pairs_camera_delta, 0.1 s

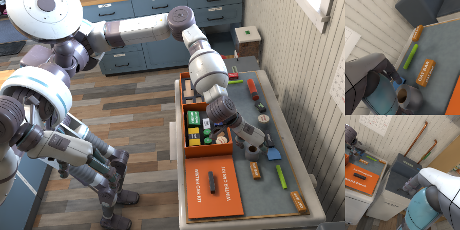R -219 157 748, 13 72 69, 97 4 -23, 119, tips 21 -14 152, 30 130 154, 6 130 155. L 329 139 1180, 27 51 82, -87 -24 44, 46, tips 22 -13 153, 22 -104 155, 8 -55 93. Base. Camera 1018, -13 -71 -69

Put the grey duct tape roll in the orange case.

R: position x=+0 y=+0 z=+0 thumb thumb_x=+0 thumb_y=+0 thumb_z=+0 index index_x=+0 index_y=+0 index_z=+0 | L: position x=+0 y=+0 z=+0 grip=-6 thumb thumb_x=+0 thumb_y=-6 thumb_z=+0 index index_x=+0 index_y=+4 index_z=+0 middle middle_x=+0 middle_y=+0 middle_z=+0 | base forward=+0 left=+0 turn_left=+0.0
